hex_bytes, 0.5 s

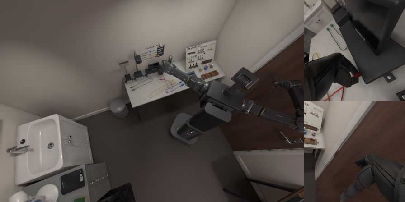R 1072 974 565, 0 100 0, 48 0 88, 81, tips 13 -10 103, 18 89 104, 3 90 105, -11 90 102, -24 88 86. L 135 1375 981, 28 94 20, 84 -34 43, 8, tips 6 -28 104, 14 -48 105, 4 -50 106, -8 -36 47, -18 -35 43. Base. Camera 2239, 1 92 39, 100 -1 0

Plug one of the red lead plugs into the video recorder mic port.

8048048008008008000008008008008008008008008008008008008008008008007967F57FC8007F5790C8D81E8468088097C77FF7FC7C980480280B8197FE80280C800800800
